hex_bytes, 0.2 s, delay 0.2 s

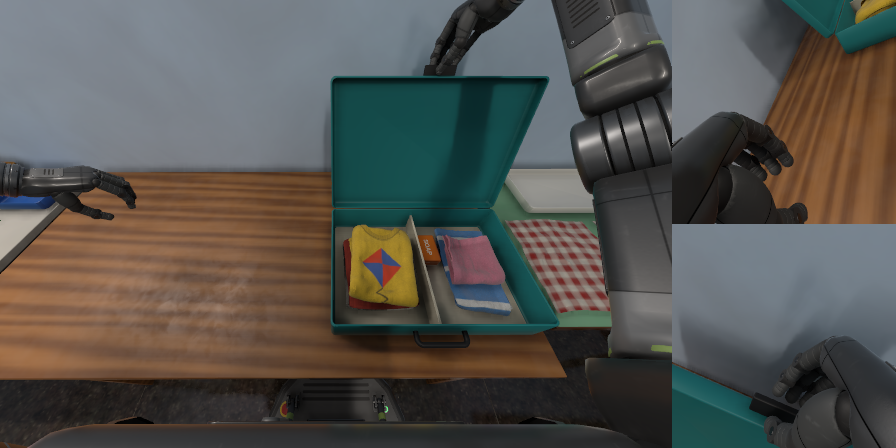R 227 169 580, -34 94 -4, 0 5 100, 20, tips 15 31 124, 21 65 125, 4 67 125, -12 67 121, -28 69 109. L -504 387 349, 17 98 12, -79 21 -58, 36, tips 15 -21 124, 21 -72 125, 4 -72 125, -13 -73 122, -28 -74 110. Base. Head 0 48. Camera 589, 0 78 62, 100 0 0

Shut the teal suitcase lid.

800800800800800800CA57FE82B7F98007E58008007F48007F47DD7FF7FE7E9800800800800800800800A04800800800800800800800800800800800800800800800800800800800800
